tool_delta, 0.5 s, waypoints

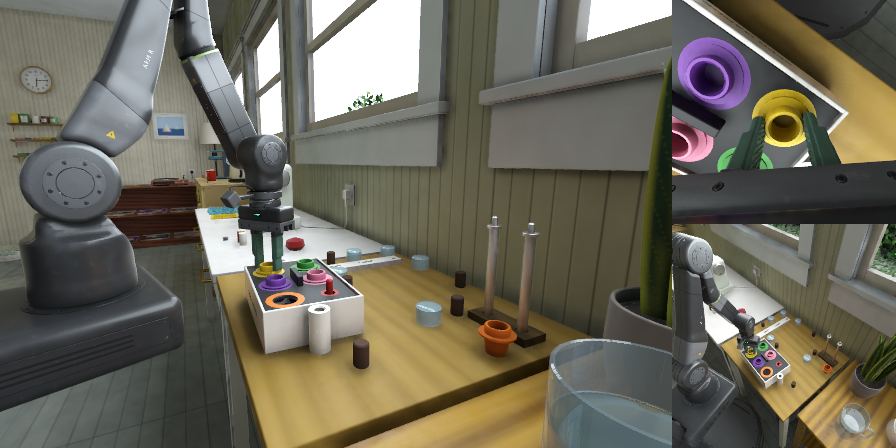R -145 212 688, 0 100 0, -88 0 48, 37. Base. Camera 298, 0 19 98, 100 1 0

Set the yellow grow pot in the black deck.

R500500504500500500513 B500500500
